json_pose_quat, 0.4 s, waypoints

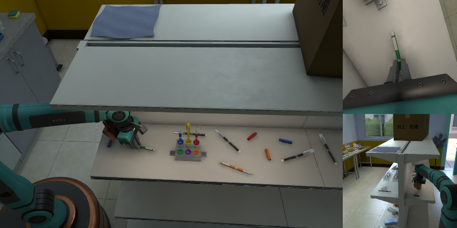R 590 -46 24, 17 -10 -98, -56 -83 -2, 8. Base. Camera 566 -706 923, 18 64 -74, 95 -31 -4
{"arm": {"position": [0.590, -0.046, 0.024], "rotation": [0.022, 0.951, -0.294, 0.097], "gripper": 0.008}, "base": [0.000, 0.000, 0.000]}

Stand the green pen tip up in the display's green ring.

{"arm": {"position": [0.608, -0.062, 0.047], "rotation": [-0.161, 0.874, -0.444, 0.117], "gripper": 0.006}}
